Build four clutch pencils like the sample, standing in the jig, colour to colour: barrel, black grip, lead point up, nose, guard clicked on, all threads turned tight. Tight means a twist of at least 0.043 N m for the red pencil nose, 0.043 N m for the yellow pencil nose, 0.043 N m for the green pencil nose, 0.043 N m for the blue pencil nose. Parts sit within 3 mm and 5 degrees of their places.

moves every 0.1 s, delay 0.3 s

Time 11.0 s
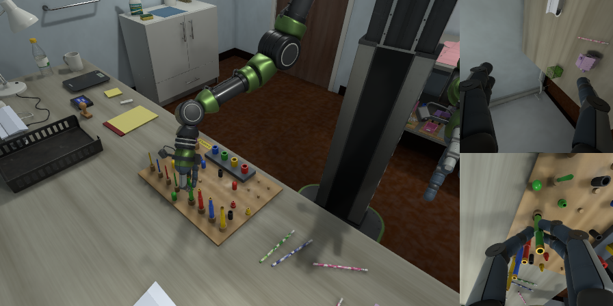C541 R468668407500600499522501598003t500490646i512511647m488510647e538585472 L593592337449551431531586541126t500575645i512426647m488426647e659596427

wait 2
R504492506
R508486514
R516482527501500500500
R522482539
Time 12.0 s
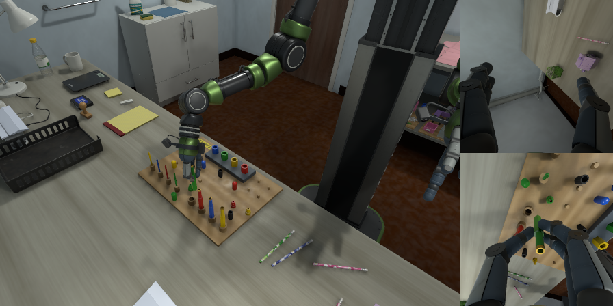C541 R471662415500600499522500598003t500490646i512511647m488510647e546590479 L593593337449551431531586541126t500575645i512426647m488426647e659596427

R530494554502499500500
R530496554
R530500553i500495498
R528503550
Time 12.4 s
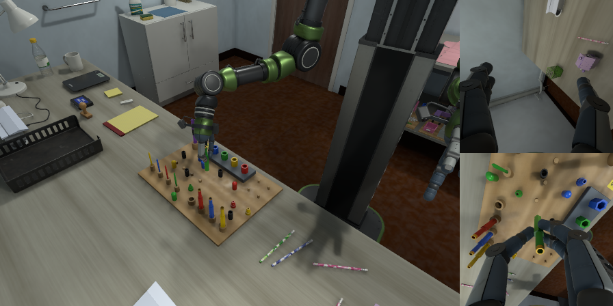C541 R481658433499600500521500598003t500490646i512511647m488510647e561595490 L593592337449551431531586541126t500575645i512426647m488426647e659596427

R522507539501500500500
R515509526
R508508514t500505498i500496499m500496499
hold
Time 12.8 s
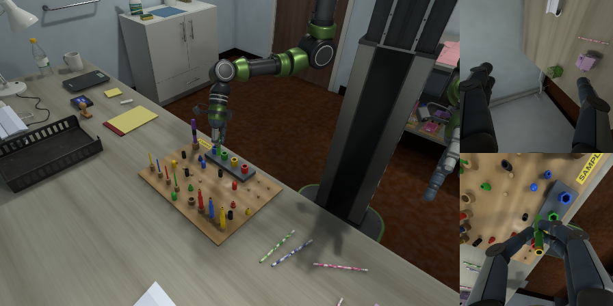C541 R491657451499600501520499598003t500490646i512510646m488510647e576596497 L593593337449551431531586541126t500575645i512426647m488426647e659596427

hold
hold
hold
hold
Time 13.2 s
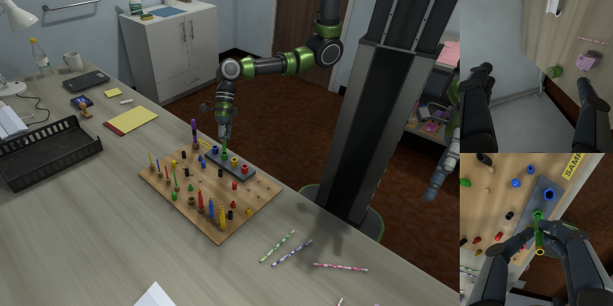C541 R495660458499600502520499598003t500490646i512511647m488510647e581595499 L593593337449551431531586541126t500575645i512426647m488426647e659596426

R500500501500500499500
R500502501500500497500
R499504501
R500505501
R501506501
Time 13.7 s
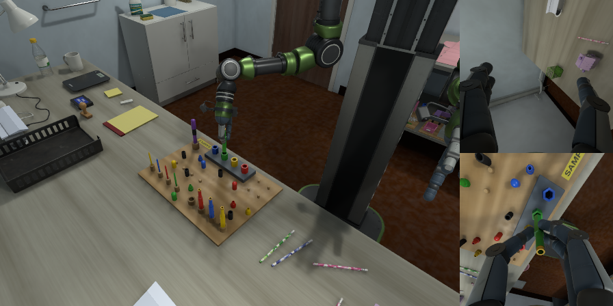C541 R495660458499600502520498598003t500490646i512511647m488510647e581595499 L593592337449551431531586541126t500575645i512426647m488426647e659596427

R501506500
R501507500
R501507500
R501507501
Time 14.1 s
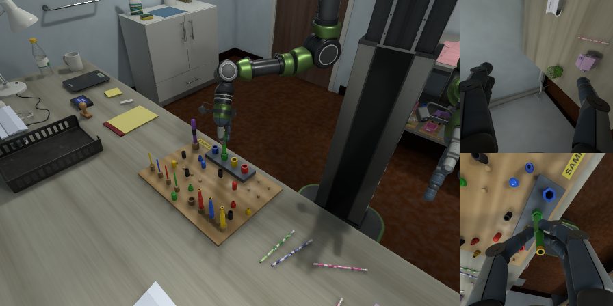C541 R494662458501600502520498598003t500490646i512511647m488510647e579596498 L593593337449551431531586541126t500575645i512426647m488426647e659596427

R500506501
R500507501
R501507500
R501507500
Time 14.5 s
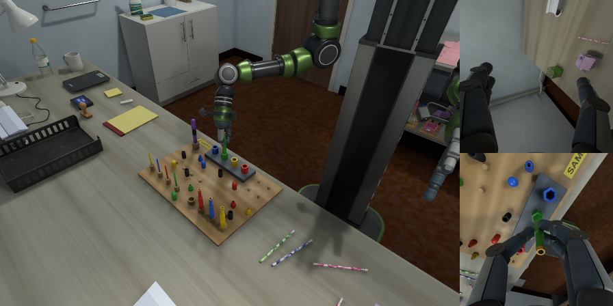C541 R494664458501600502520498598003t500490646i512511647m488510647e579596498 L593593337449551431531586541126t500575645i512426647m488426647e659596427

R501506500
R500506501
R500506501
hold
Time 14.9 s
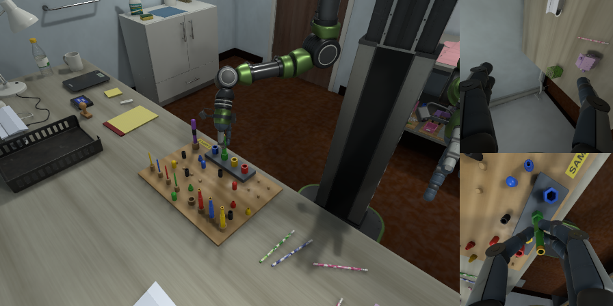C541 R494667458501600502520498598003t500490646i512511647m488510647e578596498 L593593337449551431531586541126t500575645i512426647m488426647e659596427

hold
hold
hold
hold
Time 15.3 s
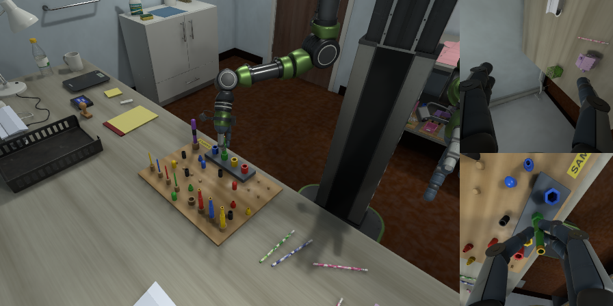C541 R494669458501600502520498598003t500490646i512511647m488510647e578596498 L593593337449551431531586541126t500575645i512426647m488426647e659596427

hold
R501501500
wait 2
Ri500495498
Rm500495498
Rt500506498i500494497m500494498
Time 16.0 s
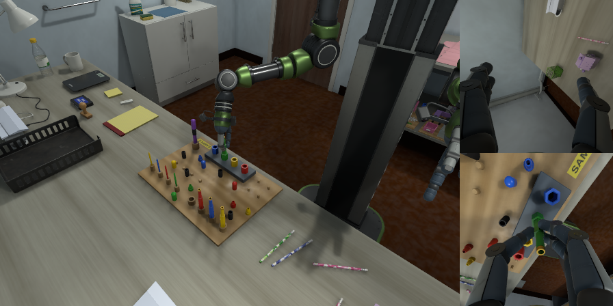C541 R494669458501600502520498598003t500490646i512511647m488510647e578596498 L593593337449551431531586541126t500575645i512426647m488426647e659596427

Rt500503499i500497499m500497499
Rt500500499i500500501m500501500
Rt500498500i500502500m500502500
Rt500497500i500503500m500503500
Rt500496500i500504500m500504500
R500500501t500492500i500509500m500509500
Rt500491500i500511500m500511500
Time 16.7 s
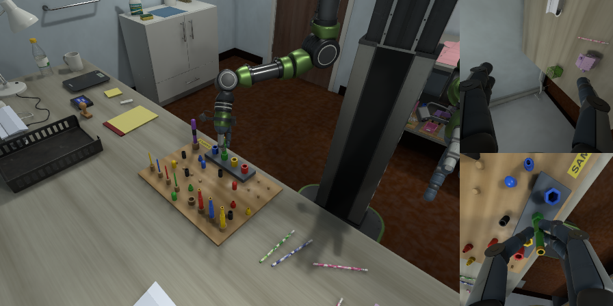C541 R494669458501600502520498598005t500489646i512512647m488511647e578596498 L593593337449551431531586541126t500575645i512426647m488426647e659596427

Ri500507500m500507500
Ri500502500m500503500
R501497501i500499500
R501488501i500498500m500499500
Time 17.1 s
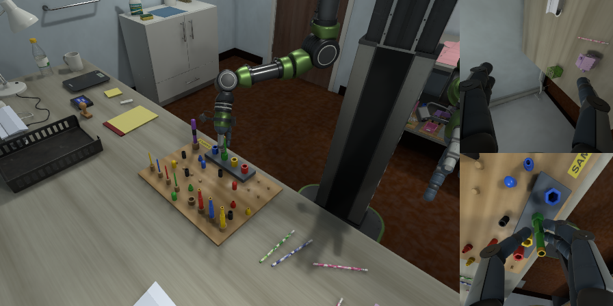C541 R494670458501600502520498598020t500482646i512519647m488518647e578596498 L593593337449551431531586541126t500575645i512426647m488426647e659596427

R501477501
R501463500
R500455499
R499456493
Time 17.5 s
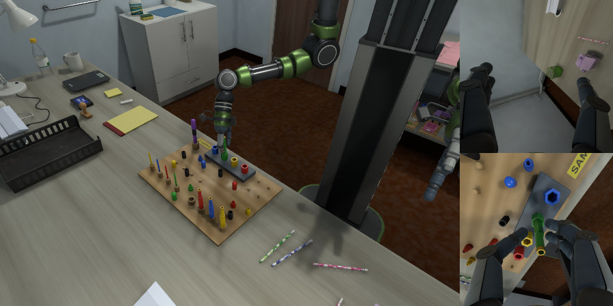C541 R494669458501600502520498598026t500478646i512521647m488521647e578596498 L593592337449551431531586541126t500575645i512426647m488426647e659596427

R496463484t500501500i500499500m500499500
R491473467499501500500
R486482453
R482490442499502501500
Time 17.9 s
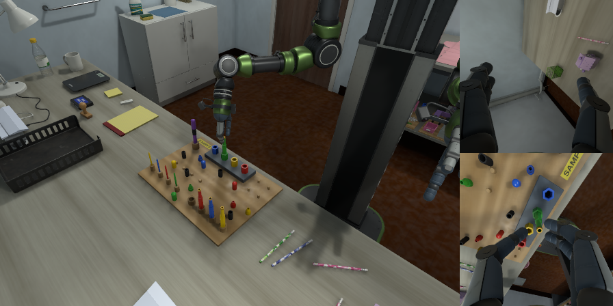C541 R494655458501600502520498598025t500478646i512520647m488521647e579596498 L593592337449551431531586541126t500575645i512426647m488426647e659596427

R482496438
R482501437499502501500
R482504438
R482507438498502501500
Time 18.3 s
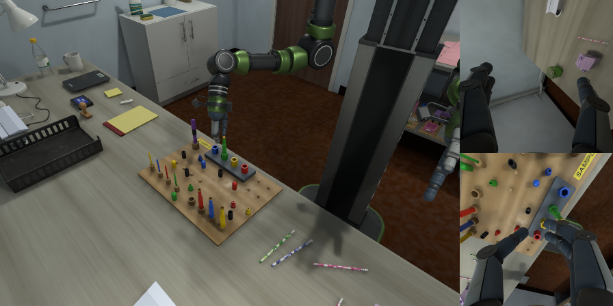C541 R490648444501600501521498598024t500479646i512520647m488520647e571596496 L593593337449551431531586541126t500575645i512426647m488426647e659596426

R483509439
R483513440
R485516445499501501500
R488517457
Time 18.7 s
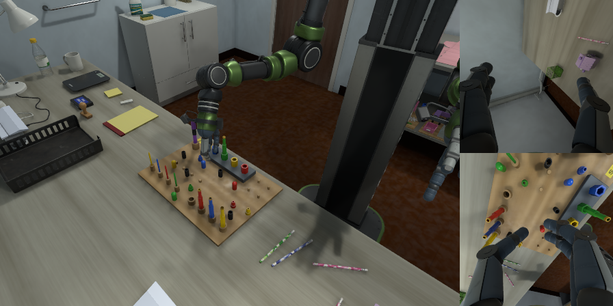C541 R483649422501600501523499597024t500479646i512520647m488520647e559594487 L593593337449551431531586541126t500575645i512426647m488426647e659596427

R492516471499501501500
R496511486
hold
hold
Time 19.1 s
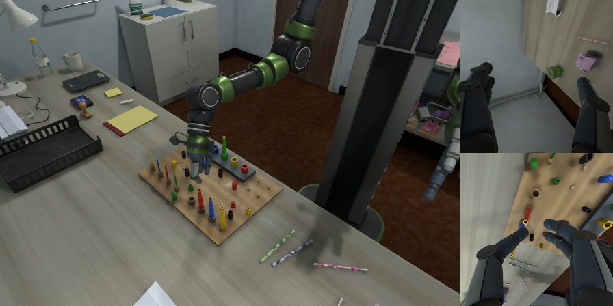C541 R478655403500600500525500597023t500479646i512520647m488520647e548589475 L593593337449551431531586541126t500575645i512426647m488426647e659596427

hold
hold
R500513500500501499500
R500526501
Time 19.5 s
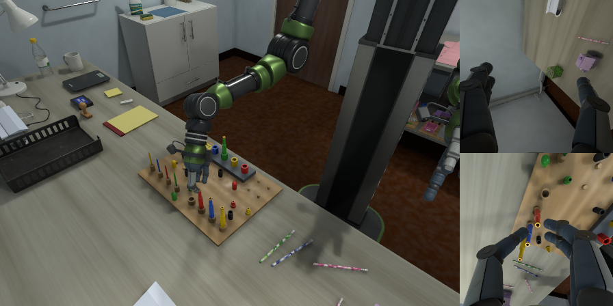C541 R477658399500600500525500597023t500479646i512520647m488520647e546588472 L593592337449551431531586541126t500575645i512426647m488426647e659596427

R500534501
R501532501
R501526500
R501521501
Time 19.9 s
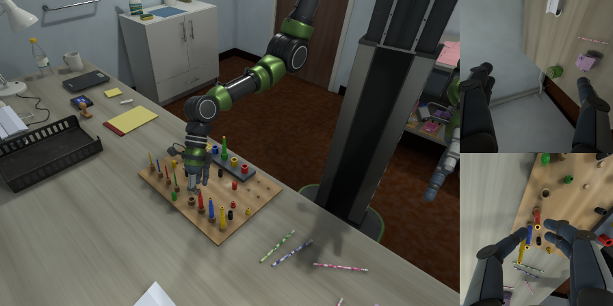C541 R477662399500600500526500597023t500479646i512520647m488520647e545587471 L593593337449551431531586541126t500575645i512426647m488426647e659596427

R501514501
R501508501
R501504500
hold
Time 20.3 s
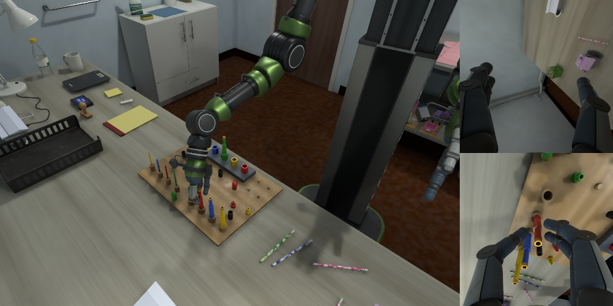C541 R477672399501600500526500597023t500479646i512520647m488520647e542586469 L593593337449551431531586541126t500575645i512426647m488426647e659596427

hold
Rt500505500i500496500m500495500
Rt500506500i500495500m500494500
Rt500506500i500495500m500494500
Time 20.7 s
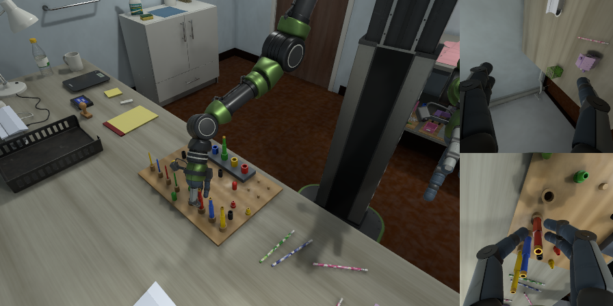C541 R477674399501600500526500597023t500479646i512520647m488520647e541585468 L593593337449551431531586541126t500575645i512426647m488426647e659596427

Rt500506500i500495500m500494500
Rt500506500i500495500m500494500
Rt500506500i500495500m500494500
Rt500506500i500495500m500494500
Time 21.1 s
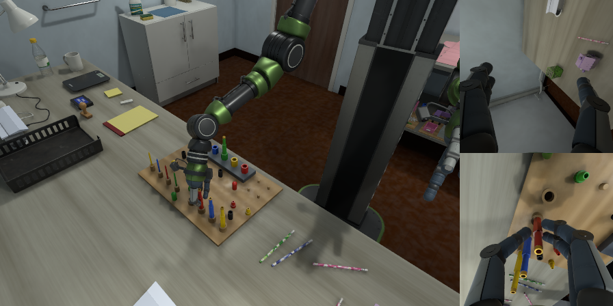C541 R477674399501600500526500597014t500484646i512516647m488515647e541585468 L593593337449551431531586541126t500575645i512426647m488426647e659596427

Rt500502499i500499499m500498499
R501499501t500505497i500496498m500496497
Rt500507496i500495497m500495497
Ri500495498
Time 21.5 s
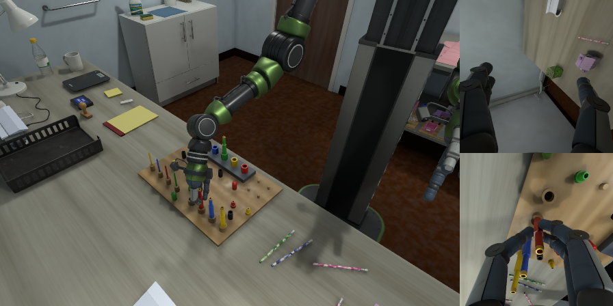C541 R477674399501600500526500597005t500489647i512512647m488510648e541585468 L593593337449551431531586541126t500575645i512426647m488426647e659596427

R500497501t500506498m500494498
R501494501
R501488501
R501484501
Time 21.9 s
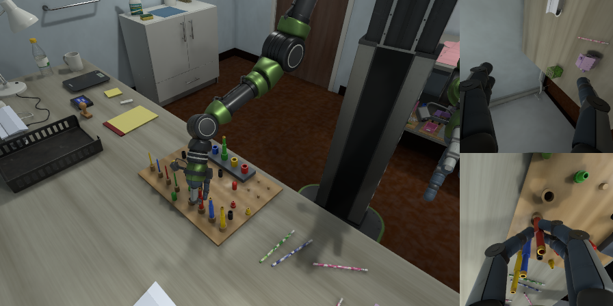C541 R477674399501600500526500597003t500490645i512511646m488510647e541585469 L593593337449551431531586541126t500575645i512426647m488426647e659596427

R500481500
R500482500
R501487501
hold
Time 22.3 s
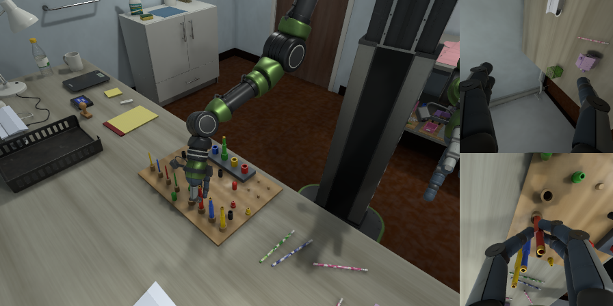C541 R477671399500600500526500597003t500490646i512511646m488509647e542586470 L593593337449551431531586541126t500575645i512426647m488426647e659596427

hold
hold
hold
hold
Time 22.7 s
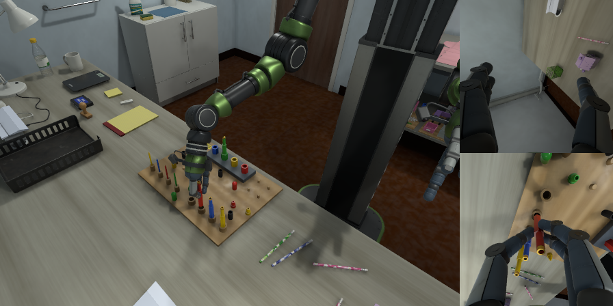C541 R477667399500600500526500597003t500490646i512511646m488509647e544587471 L593593337449551431531586541126t500575645i512426647m488426647e659596427

hold
R500498500
hold
hold
R501499500
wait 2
R507492507
R514485515
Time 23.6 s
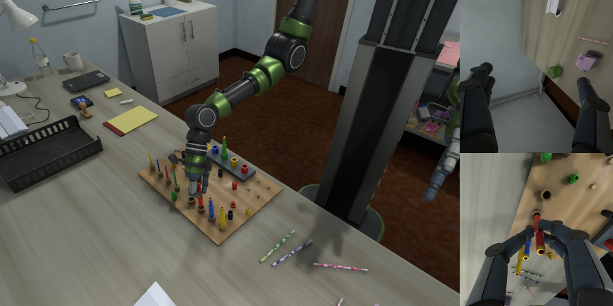C541 R476666399501600500526500597003t500490646i512511646m488509647e544587471 L593593337449551431531586541126t500575645i512426647m488426647e659596427

R526481529500499500500
R536481540501499500500
R543484548
R546486551501499500500
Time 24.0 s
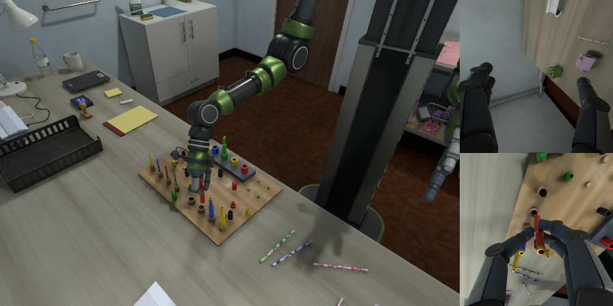C541 R479664401500600500526500597003t500490646i512511646m488509647e546588473 L593593337449551431531586541126t500575645i512426647m488426647e659596427

R547490552501498499500
R548494552502498499500
R547499551502498499500
R545503548
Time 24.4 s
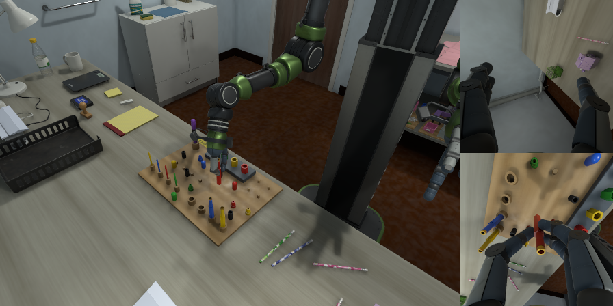C541 R493658417500600500525500597003t500490646i512511646m488509647e561594487 L593592337449551431531586541126t500575645i512426647m488426647e659596427

R536507539501499500500
R526510527501499500500
R513509515
hold
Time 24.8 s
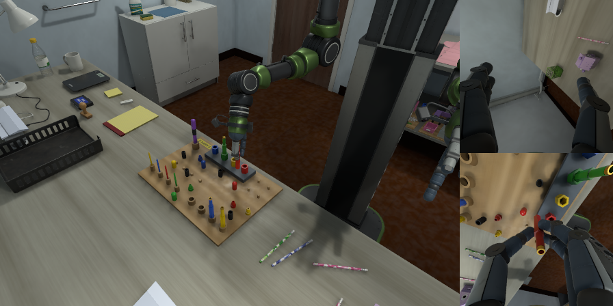C541 R508658434501600502523498597003t500490646i512511646m488509647e579596501 L593593337449551431531586541126t500575645i512426647m488426647e659596427

hold
R501500501
hold
hold
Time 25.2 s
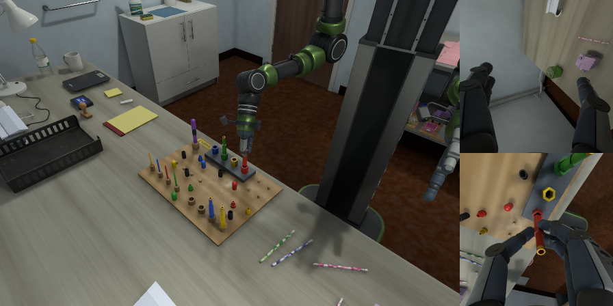C541 R513661440500600502522498598003t500490646i512511646m488509647e586595505 L593593337449551431531586541126t500575645i512426647m488426647e659596426

hold
hold
hold
hold
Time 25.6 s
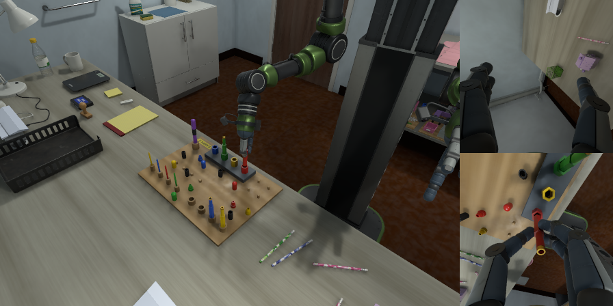C541 R513661440501600503522497598003t500490646i512511646m488509647e586595505 L593592337449551431531586541126t500575645i512426647m488426647e659596427

R500500501
R500501502500501499500
R500502502
R500504501
R501506501
R501507500
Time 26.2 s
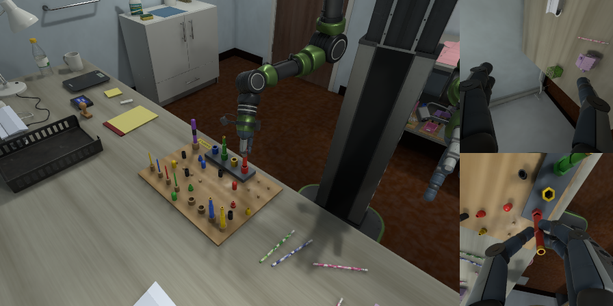C541 R513661440501600503522497597003t500490646i512511646m488509647e586595505 L593593337449551431531586541126t500575645i512426647m488426647e659596427

R501506501
R500506500
R500506501
R501507501
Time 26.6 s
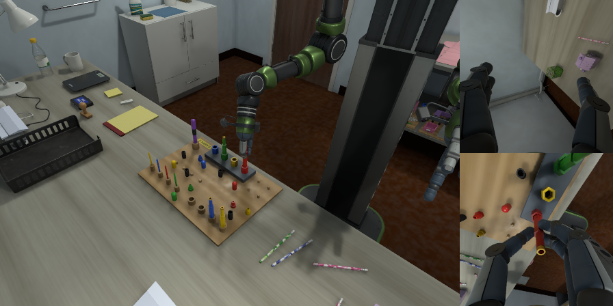C541 R513663440502600503523497597003t500490646i512511646m488509647e585595505 L593593337449551431531586541126t500575645i512426647m488426647e659596427

R501506501
R501506500
R501506500
R501507500
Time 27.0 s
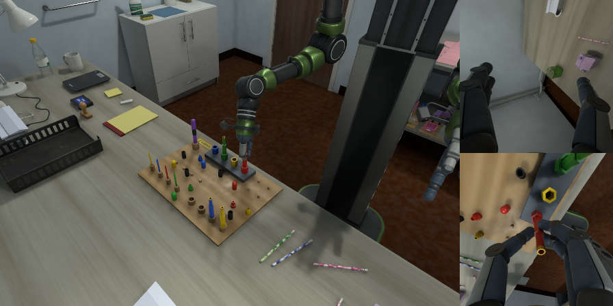C541 R513665440502600503523497597003t500490646i512511646m488509647e585595505 L593593337449551431531586541126t500575645i512426647m488426647e659596427

R501506501
R500506501
R500505501
hold
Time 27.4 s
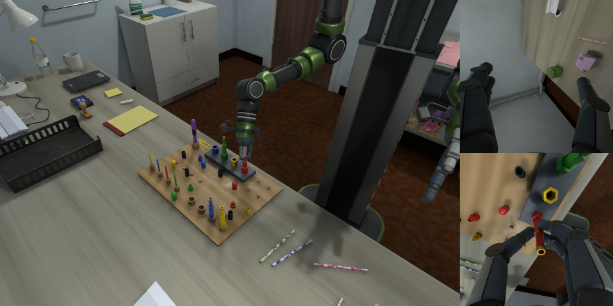C541 R513668440502600503523497597003t500490646i512511646m488509647e585595505 L593593337449551431531586541126t500575645i512426647m488426647e659596427

hold
hold
Rt500504498i500496499m500496499
R501500500500499500500t500501500i500499500m500499500
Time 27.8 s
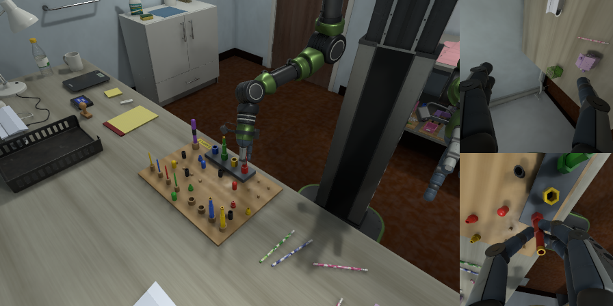C541 R513669440502600503523497597003t500490646i512511646m488509647e585595504 L593593337449551431531586541126t500575645i512426647m488426647e659596427

Rt500499500i500501500m500501500
Rt500498500i500502500m500502500
Rt500497500i500503500m500503500
R500500501t500496500i500505500m500505500
Rt500490500i500511500m500511500
Rt500492500
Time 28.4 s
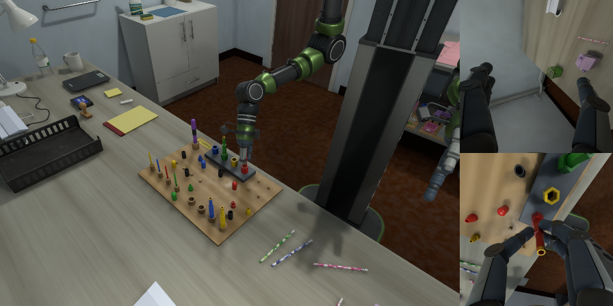C541 R513669440502600503522497598006t500488646i512513647m488511647e584595504 L593593337449551431531586541126t500575645i512426647m488426647e659596427

Ri500504500m500505500
hold
Ri500498500
hold
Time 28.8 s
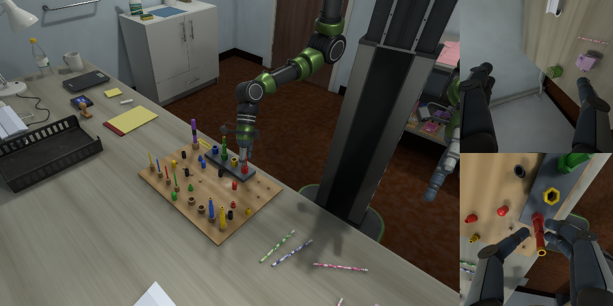C541 R513670440502600503522497598024t500480646i512522647m488520647e584595504 L593593337449551431531586541126t500575645i512426647m488426647e659596427

hold
hold
hold
R501489501
R501477501
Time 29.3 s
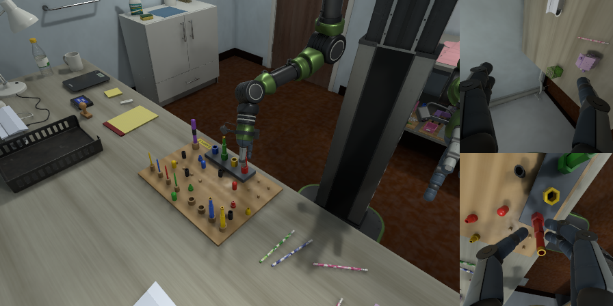C541 R513670440502600503522497598025t500479646i512521647m488521647e584595504 L593593337449551431531586541126t500575645i512426647m488426647e659596427

R501463500
R501457499
R499461494
R496471487500501500500t500501500i500499500m500499500
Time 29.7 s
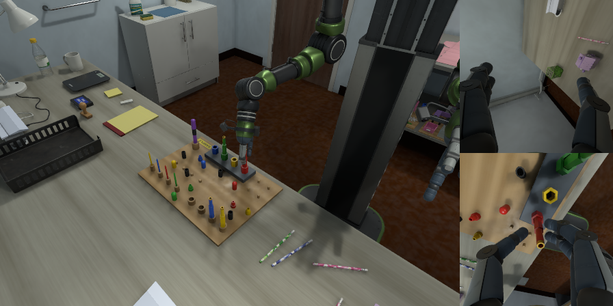C541 R513665440501600503522497598025t500479646i512521647m488521647e585595505 L593593337449551431531586541126t500575645i512426647m488426647e659596427

R490481471
R486487456500502500500
R482492444499502501500
R481496439499502501500
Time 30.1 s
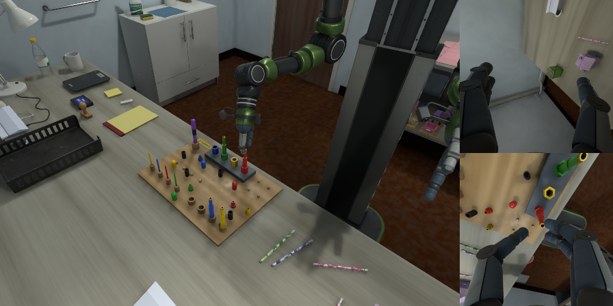C541 R512653437501600503522497597024t500479646i512520647m488520647e585595505 L593592337449551431531586541126t500575645i512426647m488426647e659596427

R480499438499502501500
R480501438499503501500
R481504439498503501500
R481506439
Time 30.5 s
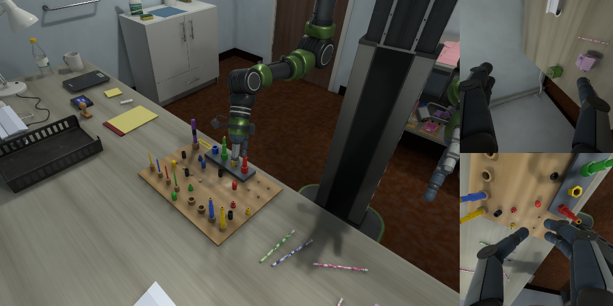C541 R506651419501600502524497597023t500480646i512520647m488520647e573596496 L593593337449551431531586541126t500575645i512426647m488426647e659596426

R481509440498502501500
R482511444
R486514456499502501500
R491514470
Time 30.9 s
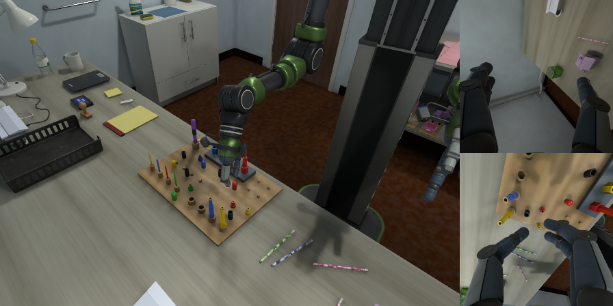C541 R499653397500600501527499596023t500480646i512520647m488520647e561594481 L593592337449551431531586541126t500575645i512426647m488426647e659596427

R496510485
hold
R501501500499500500500
hold
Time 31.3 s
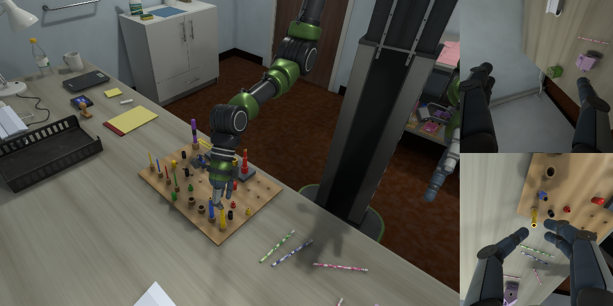C541 R494658382500600501529499596023t500480646i512520647m488520647e552588468 L593593337449551431531586541126t500575645i512426647m488426647e659596427

hold
R500512501499500500500
R500525502
R500533502
